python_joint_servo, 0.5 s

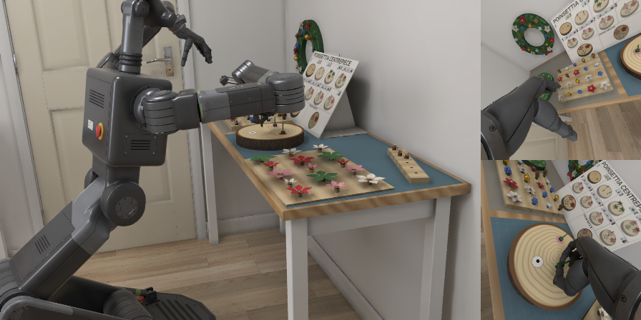R joints 106 25 -88 107 61 -72 61, 529 17 73, 5 1 -100, 90 44 4, 3, tips 18 33 106, 19 59 108, 7 45 63, -10 42 56, -22 42 51. L joints 117 73 -62 102 85 -98 28, 477 396 264, 0 0 -100, -100 0 0, 96, tips 15 12 123, 21 -106 124, 4 -106 125, -13 -107 122, -28 -104 102. Torso joints 157. Base. Camera -426 -1444 501, 48 82 -30, 85 -52 -5
right.servo_j([1.855, 0.433, -1.539, 1.873, 1.058, -1.254, 1.068])
right.gripper.move(0.003)
right.move_thumb(0.018, 0.033, 0.106)
right.move_index(0.019, 0.059, 0.108)
right.move_middle(0.007, 0.045, 0.063)
right.move_ring(-0.010, 0.042, 0.056)
right.move_little(-0.022, 0.042, 0.051)
left.servo_j([2.038, 1.269, -1.086, 1.786, 1.487, -1.710, 0.485])
left.gripper.move(0.096)
left.move_thumb(0.015, 0.012, 0.123)
left.move_index(0.021, -0.106, 0.124)
left.move_middle(0.004, -0.106, 0.125)
left.move_ring(-0.013, -0.107, 0.122)
left.move_little(-0.028, -0.104, 0.102)
torso.move(0.157)
base.move(0.000, 0.000, 0.000)

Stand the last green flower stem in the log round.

right.servo_j([1.837, 0.357, -1.546, 1.844, 1.027, -1.248, 1.092])
right.gripper.move(0.000)
right.move_thumb(0.019, 0.036, 0.105)
right.move_index(0.020, 0.054, 0.105)
right.move_little(-0.021, 0.042, 0.051)
left.servo_j([2.037, 1.269, -1.087, 1.788, 1.486, -1.709, 0.487])
